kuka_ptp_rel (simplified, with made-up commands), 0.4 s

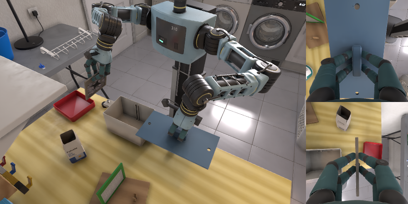R joints 104 9 -85 76 -104 101 -42, 558 -20 288, 39 -19 -90, 22 -93 29, 1, tips 19 -8 130, 19 9 131, -19 9 130, -19 -8 131. L joints 82 72 -71 94 97 -96 38, 480 372 196, 5 -17 -98, -97 -26 0, 14, tips 19 14 130, 19 -15 131, -19 -15 131, -19 15 130. Torso joints 765. Base. Camera 840 606 756, -51 -51 -69, -71 71 -1

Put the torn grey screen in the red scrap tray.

R: PTP_REL {A1 -4.40, A2 3.95, A3 -10.91, A4 2.30, A5 -9.66, A6 -3.15, A7 -0.72}
R: GRIP(0.0)
L: PTP_REL {A1 -0.02, A2 0.08, A3 0.01, A4 0.03, A5 0.03, A6 0.03, A7 -0.05}
L: GRIP(0.0)
